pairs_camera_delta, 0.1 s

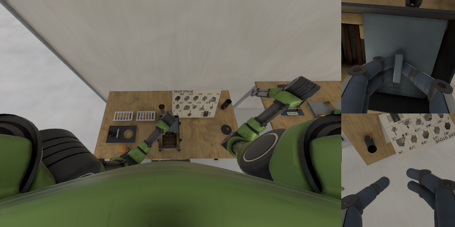R 520 -116 689, -30 -13 95, -93 -20 -32, 27, tips 0 -23 145, 12 22 147, -12 22 146. L -12 86 933, 1 49 87, 0 -87 49, 5, tips 0 12 144, 12 -11 146, -12 -11 146. Base. Head 0 66. Camera 1070, 0 -41 -91

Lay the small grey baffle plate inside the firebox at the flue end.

R: position x=+0 y=+0 z=+0 grip=-1 thumb thumb_x=+0 thumb_y=+0 thumb_z=+0 index index_x=+0 index_y=+0 index_z=+0 middle middle_x=+0 middle_y=+0 middle_z=+0 | L: position x=+0 y=-1 z=-2 rotation rx=+0.1 ry=+0.0 rz=+0.0 grip=-5 thumb thumb_x=+0 thumb_y=-7 thumb_z=-3 index index_x=+0 index_y=+7 index_z=-3 middle middle_x=+0 middle_y=+7 middle_z=-3 | base forward=+0 left=+0 turn_left=+0.0
